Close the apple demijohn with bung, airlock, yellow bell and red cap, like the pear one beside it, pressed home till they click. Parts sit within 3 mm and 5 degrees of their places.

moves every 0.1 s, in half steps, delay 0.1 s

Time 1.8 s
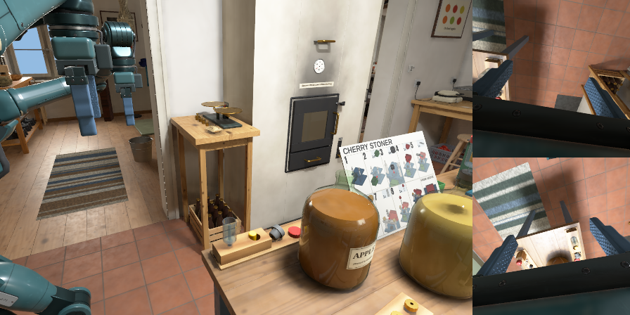C522 R441531361501600501461500592110e436510293 L425547438501600500462500592110e377526486

hold
R500496500 L500496500
R500484500e500484500 L500484500e500484500
R500470500e500468500 L500470500e500468500
R500456500e500458500 L500456500e500458500
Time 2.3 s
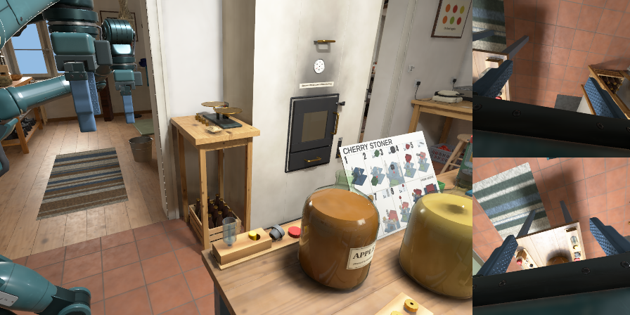C522 R441528361500600501461500592110e436509293 L425545438500600500462500592110e377525486

R500448500e499454504 L500448500e501454498
R500450500e499456502 L500450500e501454498
R500460500e500460500 L500460500e500460500
R500464500e500462500 L500462500e500462500
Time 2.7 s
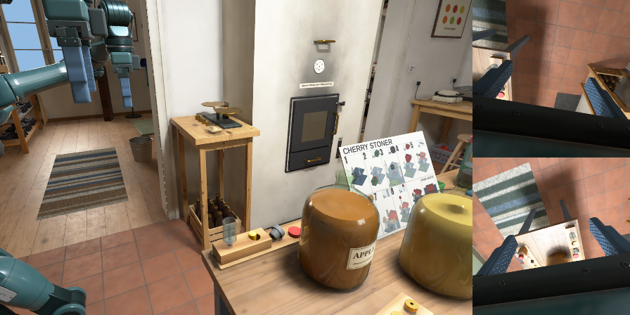C522 R441518361501600501461500592110e436499294 L425534438501600500462500592110e377515485

R500462500e500462500 L500462500e500462500
R500462500e500462500 L500462500e500462500
R500462500e500460500 L500462500e500462500
R500462500e500460500 L500462500e500460500
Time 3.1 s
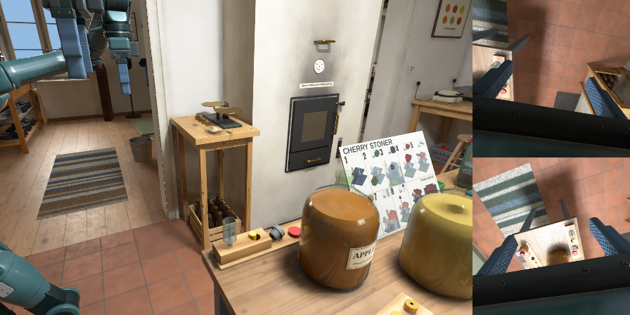C522 R441510361501600501461500592110e436491294 L425526438501600500462500592110e377507485

R500460500e500460500 L500462500e500460500
R500466500e501464498 L500468500e499464502
R500482500e501474496 L500480500e499474504
R500496500 L500494500
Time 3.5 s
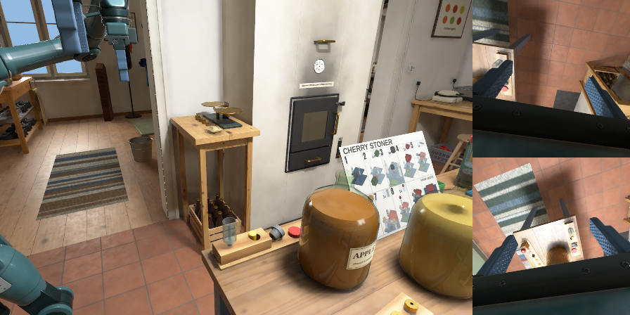C522 R441502361501600501461500592110e436483294 L425519438501600500462500592110e377499485

hold
hold
hold
hold
B502501497
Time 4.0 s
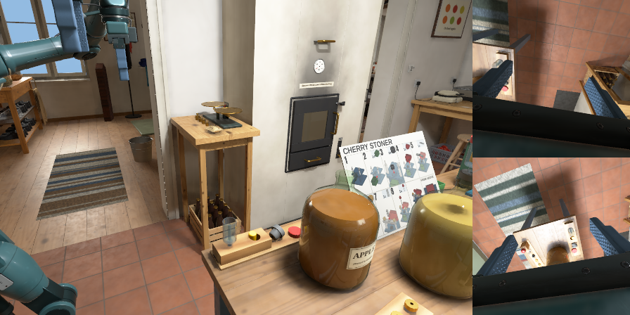C522 R441502361500600501461500592110e436481293 L425519438501600500462500592110e377497486

B510502488
B520504475
B531507462
B541509450
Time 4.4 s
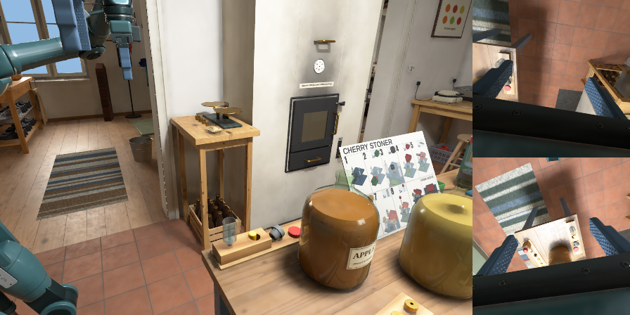C522 R443502360501600501464500593110e436481292 L430518437501600500465500594110e384497487

B550510440
B556510432
B559510427
B562511423
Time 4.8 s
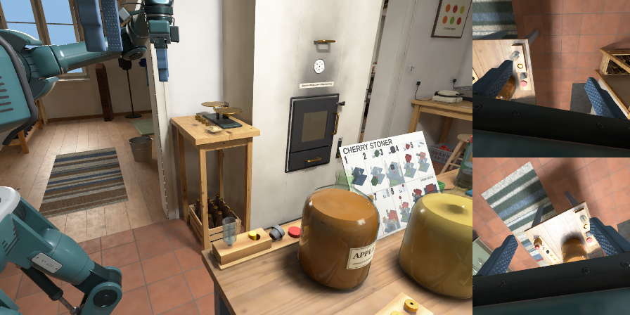C522 R458502353501600500481500598110e439481287 L458518431501600500481500598110e421497488

B562511424
B560511426
B556510431
B551509437
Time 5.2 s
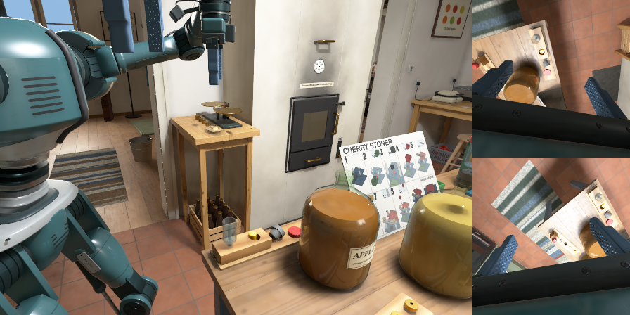C522 R474502340501600500503500600110e441481280 L492519416500600500504500600110e468497479

B544508446
B535507456
B525506469
B514504482
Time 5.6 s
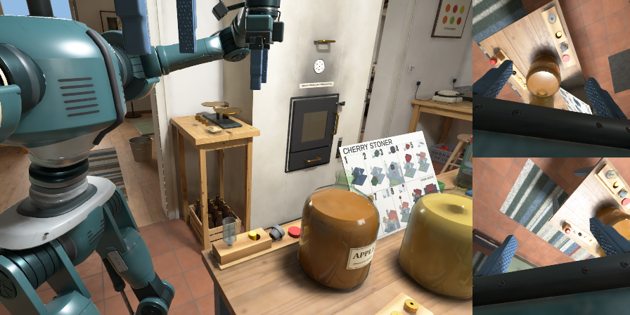C522 R484502327501600500520500598110e441481274 L515519400500600500521500598110e502497466

hold
hold
hold
hold
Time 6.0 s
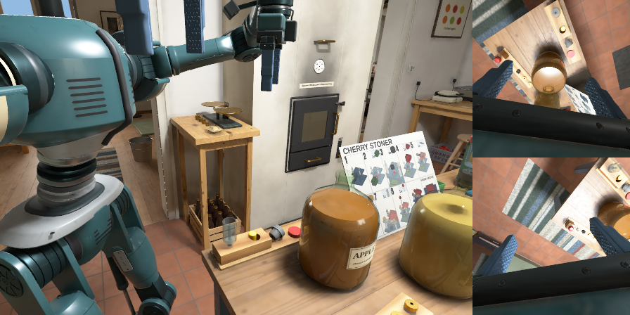C522 R485502325501600500523500597110e441481274 L518518396500600500524500597110e508497463

hold
hold
hold
L503512509498490506460e496502518
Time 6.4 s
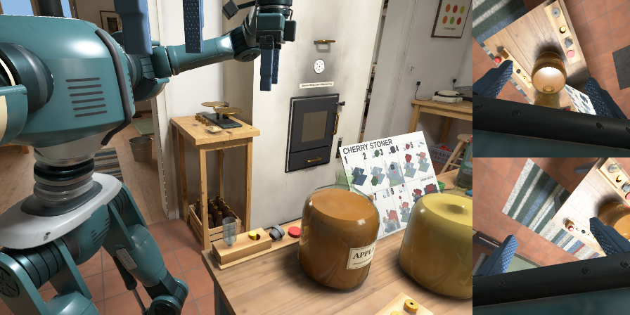C522 R485502325501600500523500597110e441481274 L518518396500600500524500597110e507497464

L509528518496482513460e491498533
L515548530494476517460e486500550
L521562538492476516466e483506560
L525574546492478516500e482520561
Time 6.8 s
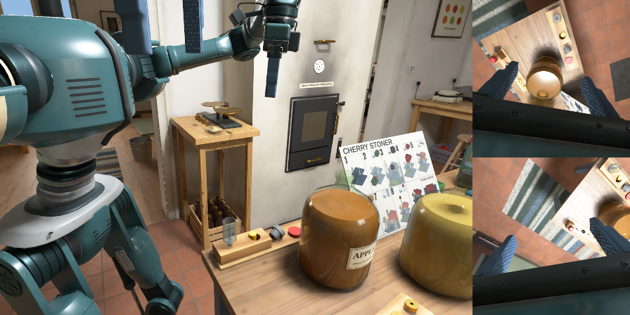C522 R485502325501600500523500597110e441481274 L520524400493600497513504599091e506497470

L527588551492478516500e483538558
L528596549495476515500
L527596547495476515500
L524596542495478515500
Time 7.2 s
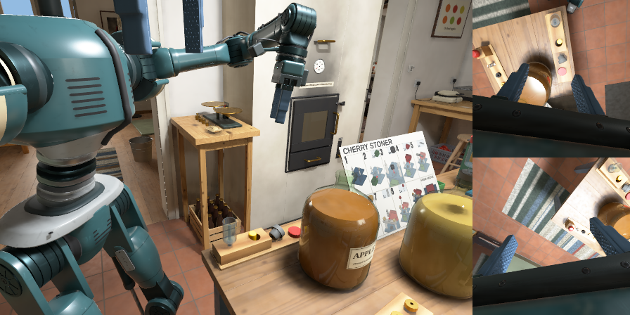C522 R485502325501600500523500597110e441481274 L526542410482598489494510599066e502504482

L522600541495478515500
L522602537495478515500
L518604533493476515500
L514604528493476515500
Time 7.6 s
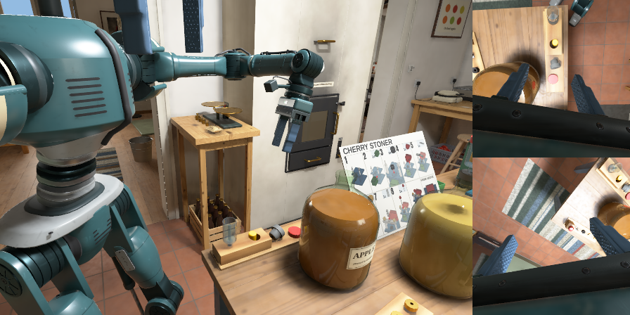C522 R485502325501600500523500597110e441481274 L531563418473594482477512597066e499515488

L513604525495478515500
L513606519495478515500
L510608516495478515500
L506608513493476515500
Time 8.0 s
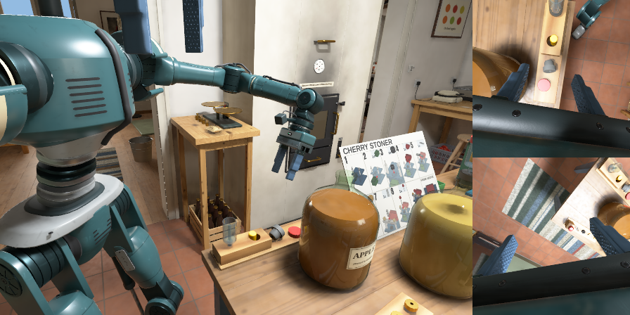C522 R485502325501600500523500597110e441481274 L534586424466590472459513590066e497526489

L506604508493476515500
L503592505495476515500e499540479
L500574500496480513500
L500552500498488508500
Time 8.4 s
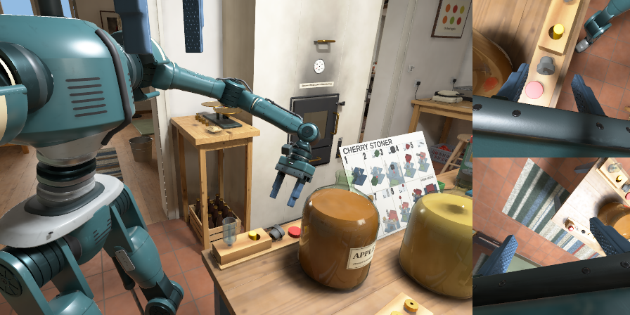C522 R485502325501600500523500597110e441481274 L535608426461584461443511581066e497537485

L500534500
L502516501
hold
hold
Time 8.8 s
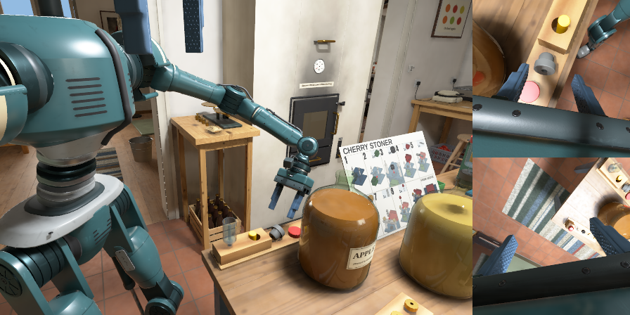C522 R485502325501600500523500597110e441481274 L535616425460582458438510578066e497541482

hold
hold
L501512492500498500500
L501526484
L500540481
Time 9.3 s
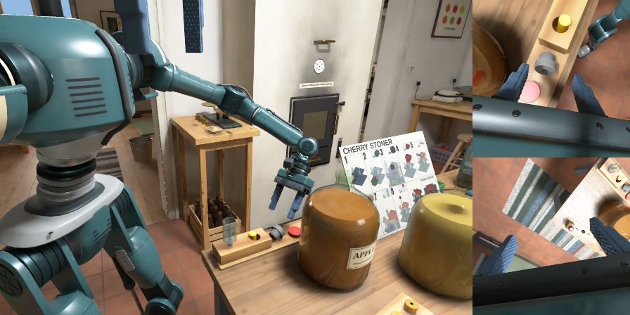C522 R485502325501600500523500597110e441481274 L535617425461582458438510578066e497541481

L500548481
L498546487
L496536492500500500490
L497522497
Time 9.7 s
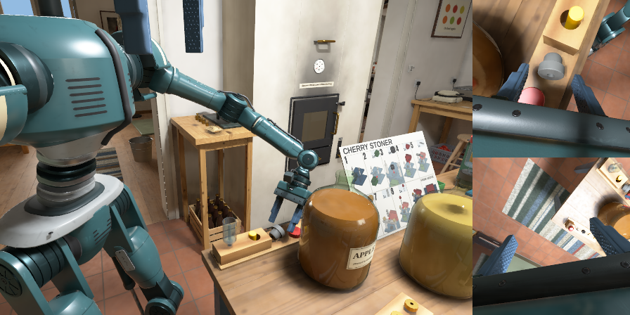C522 R485502325501600500523500597110e441481274 L535626421460581458437510577066e497547475

L499510497
hold
hold
L500500500501500498476
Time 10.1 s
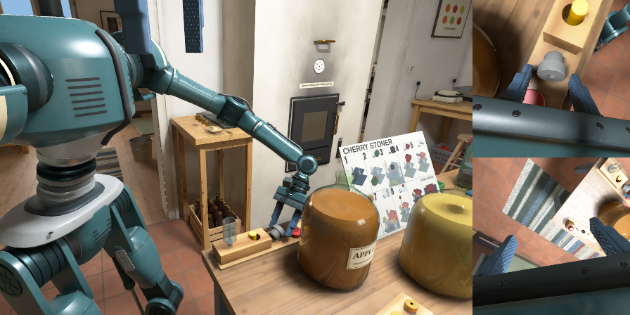C522 R485502325501600500523500597110e441481274 L535629421460581458437510577056e497548473

hold
hold
hold
hold
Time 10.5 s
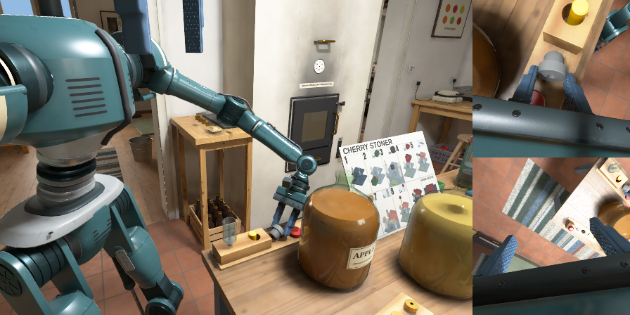C522 R485502325501600500523500597110e441481274 L535629421461582458437510577040e497548473

hold
L500488500
L500474500
L501458498
L501446498
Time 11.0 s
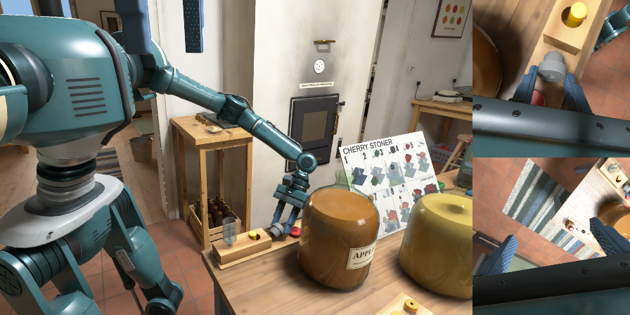C522 R485502325501600500523500597110e441481274 L535627421461582458437510577040e497547475

L504434501506504489500e501452540
L506424502512508477500
L508418501514510471500
L509414499516510471500
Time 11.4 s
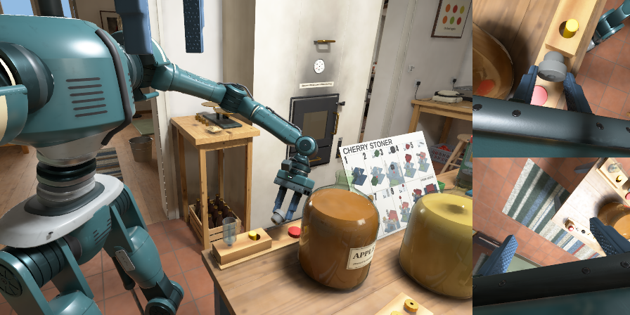C522 R485502325501600500523500597110e441481274 L536613421467587463440512579040e497538483

L511412499516512471500
L514412496516512471500
L517414493516510471500
L518414491516510471500e508450501
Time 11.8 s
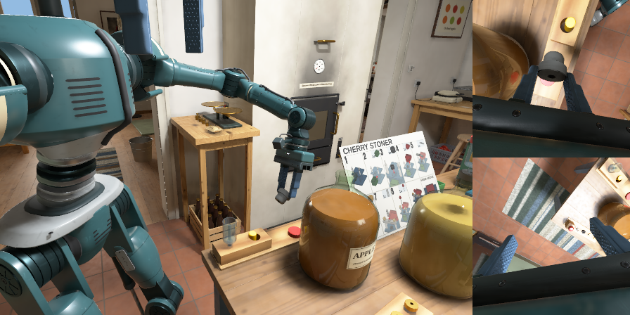C522 R485502325501600500523500597110e441481274 L538595421485596475450514585040e497527489

L519414487516510471500
L522414484516510471500
L528416478516512471500
L532418473516512471500
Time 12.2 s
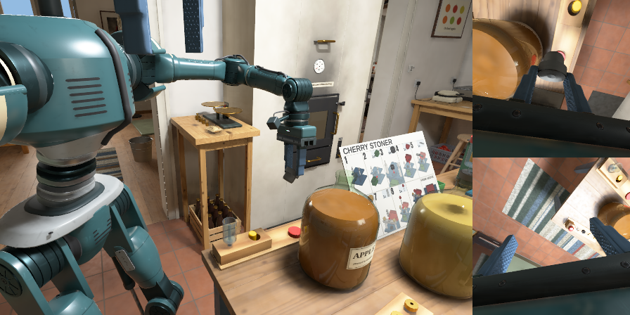C522 R485502325501600500523500597110e441481274 L542576418505599487459514590040e498517489

L537424466516510470500
L543428459516510470500e525462449
L550440451516510471500e526464439
L554450444516510470500e523464436
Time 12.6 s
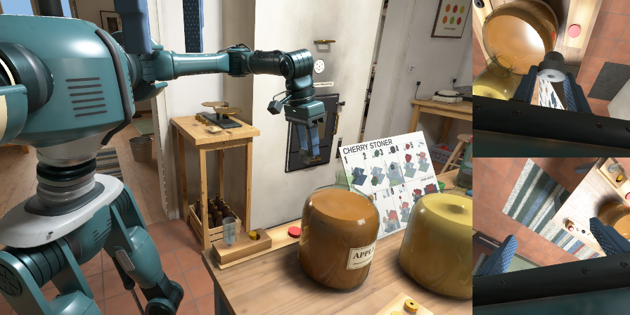C522 R485502325501600500523500597110e441481274 L549560411526597498469510595040e503510481

L555468442516510470500
L552482443516512470500
L545496452514512469500
L537506464514510471500
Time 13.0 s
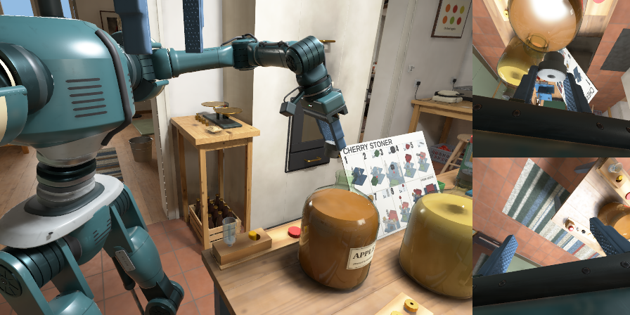C522 R485502325501600500523500597110e441481274 L561552399546588507478504598040e508504466

L525510476508506482500
L514510483
hold
hold
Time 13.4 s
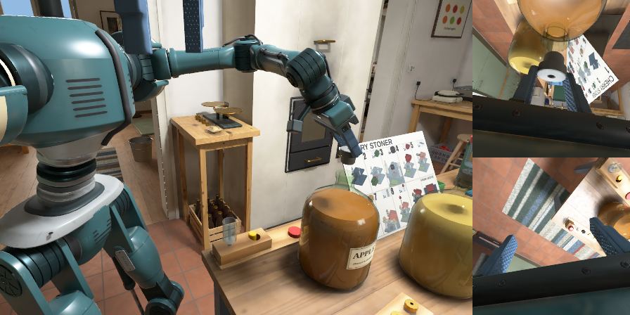C522 R485502325501600500523500597110e441481274 L567553393559580510483500599040e510505459

L500500500
hold
L500504500
L498514499
L496524499
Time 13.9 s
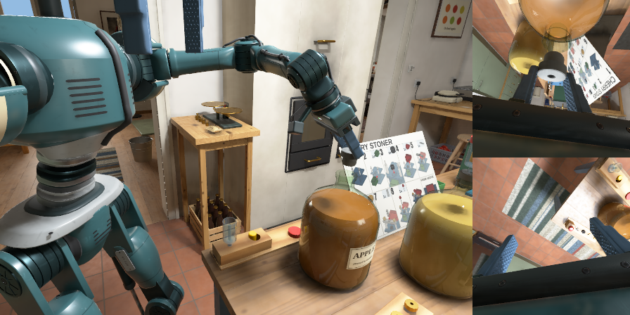C522 R485502325501600500523500597110e441481274 L567554393559580510483500599040e510505459

L498524499
L500518500
L499514502
L497514501
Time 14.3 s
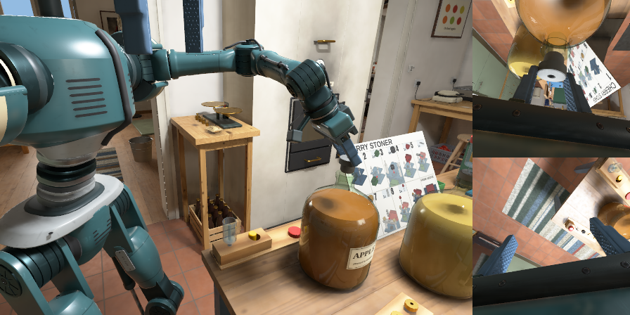C522 R485502325501600500523500597110e441481274 L567558393559580510483500599040e510508459

L500516500
L500518500
L500520500
L500526500e501506498
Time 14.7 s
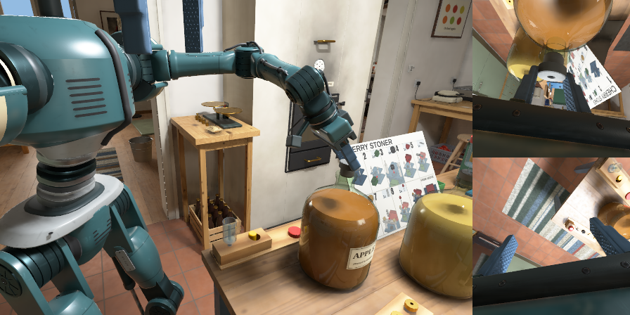C522 R485502325501600500523500597110e441481274 L567561393559580510484500599039e510509459

L500530500e501508498
L500536500e501512496
L498538499e501516496
Re499498502 L498538499e502512494
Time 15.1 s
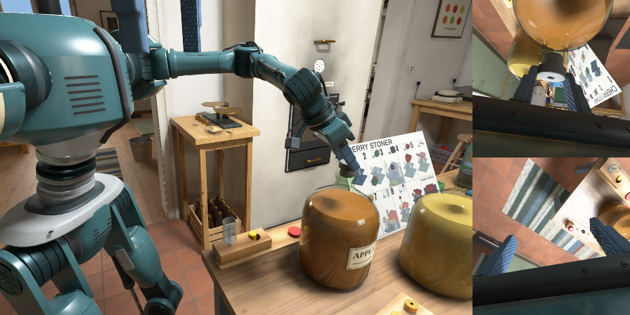C522 R485502326501600500523500597110e441481273 L567561393561579509484501599040e510509459

hold
hold
hold
hold
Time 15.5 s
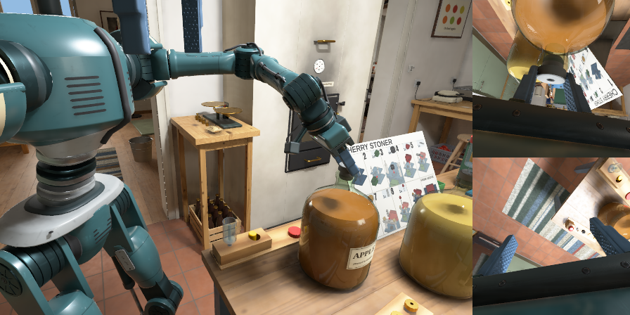C522 R485502325501600500523500597110e441481273 L567564393560579509484501599040e510510459

L498510499
L498502499
L498504499
L498506499501498503514
L498506499501498503512
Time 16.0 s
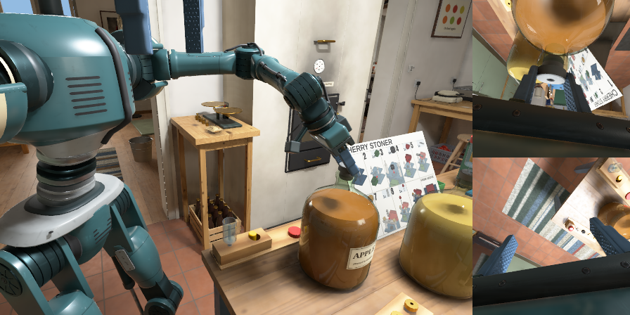C522 R485502325501600500523500597110e441481273 L567564393559580509484501599040e510510459

hold
hold
hold
hold
